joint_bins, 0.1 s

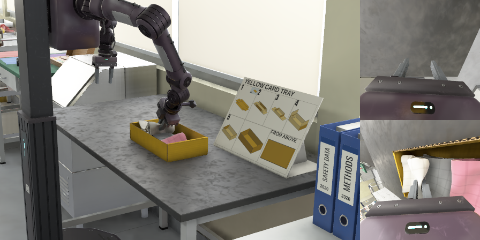R joints 70 77 -123 102 -24 24 -68, 316 -260 872, 0 66 -75, -1 -75 -66, 10. L joints 96 73 -125 122 -67 -10 46, 315 306 951, -9 0 -100, -100 1 9, 59. Torso joints 860. Base. Camera -740 -2163 1523, 50 82 -28, 86 -51 0

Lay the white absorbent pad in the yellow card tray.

126 126 128 123 131 133 127 13 128 128 128 128 128 128 128 136 128 128 128 128
